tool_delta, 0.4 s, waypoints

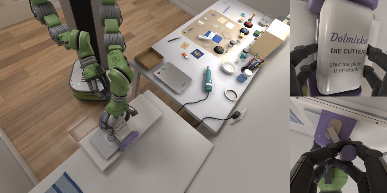R -100 611 343, 43 60 -67, 62 35 70, 0, tips 19 5 141, 18 12 148, -18 -3 141, -18 -11 148. L -41 665 233, -6 92 -38, -59 -34 -73, 73, tips 19 48 145, 18 -41 144, -18 -43 146, -18 38 146. Camera 771, 12 86 50, 99 -14 0

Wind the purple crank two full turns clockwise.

R496464496505500494500t499515488i500455469m500473480r500544468 L498497506497498503485t499469495i500543490m500543488r500458485
